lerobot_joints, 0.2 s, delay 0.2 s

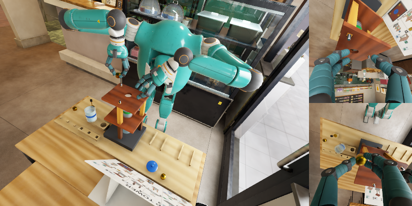R joints 92 69 -51 125 107 -102 -19, 357 -177 363, 0 0 -100, -15 99 0, 16, tips 0 -18 145, 12 15 146, -12 15 146. L joints 91 53 -59 118 -94 60 105, 434 -38 354, 21 -61 -77, 95 32 0, 51, tips 0 34 145, 12 -33 147, -12 -33 147. Torso joints 468. Base. Camera 923 95 751, -74 -9 -67, -25 96 15
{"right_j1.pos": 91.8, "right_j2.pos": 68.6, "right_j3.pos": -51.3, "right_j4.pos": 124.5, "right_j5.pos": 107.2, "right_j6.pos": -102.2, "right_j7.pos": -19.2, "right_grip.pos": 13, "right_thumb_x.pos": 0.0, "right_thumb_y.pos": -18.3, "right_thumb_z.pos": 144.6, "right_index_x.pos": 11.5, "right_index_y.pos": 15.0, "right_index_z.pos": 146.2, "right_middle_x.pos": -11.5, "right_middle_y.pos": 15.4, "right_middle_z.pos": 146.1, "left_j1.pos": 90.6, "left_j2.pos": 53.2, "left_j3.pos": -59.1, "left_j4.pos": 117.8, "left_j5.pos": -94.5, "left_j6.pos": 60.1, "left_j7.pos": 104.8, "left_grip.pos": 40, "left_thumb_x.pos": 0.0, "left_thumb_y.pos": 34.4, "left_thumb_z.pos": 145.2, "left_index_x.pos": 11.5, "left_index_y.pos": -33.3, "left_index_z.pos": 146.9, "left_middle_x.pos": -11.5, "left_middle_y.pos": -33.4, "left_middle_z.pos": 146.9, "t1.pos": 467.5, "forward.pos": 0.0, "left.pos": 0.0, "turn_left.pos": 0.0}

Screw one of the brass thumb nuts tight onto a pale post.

{"right_j1.pos": 96.8, "right_j2.pos": 64.6, "right_j3.pos": -56.4, "right_j4.pos": 119.4, "right_j5.pos": 106.6, "right_j6.pos": -100.8, "right_j7.pos": -36.4, "right_grip.pos": 1, "right_thumb_x.pos": 0.0, "right_thumb_y.pos": -7.6, "right_thumb_z.pos": 140.8, "right_index_x.pos": 11.5, "right_index_y.pos": 6.8, "right_index_z.pos": 142.8, "right_middle_x.pos": -11.5, "right_middle_y.pos": 7.1, "right_middle_z.pos": 142.8, "left_j1.pos": 90.5, "left_j2.pos": 53.1, "left_j3.pos": -59.2, "left_j4.pos": 117.7, "left_j5.pos": -94.5, "left_j6.pos": 60.1, "left_j7.pos": 104.7, "left_grip.pos": 40, "left_thumb_x.pos": 0.0, "left_thumb_y.pos": 34.3, "left_thumb_z.pos": 145.3, "left_index_x.pos": 11.5, "left_index_y.pos": -33.4, "left_index_z.pos": 146.9, "left_middle_x.pos": -11.5, "left_middle_y.pos": -33.5, "left_middle_z.pos": 147.0, "t1.pos": 467.7, "forward.pos": -0.2, "left.pos": -0.1, "turn_left.pos": 0.0}
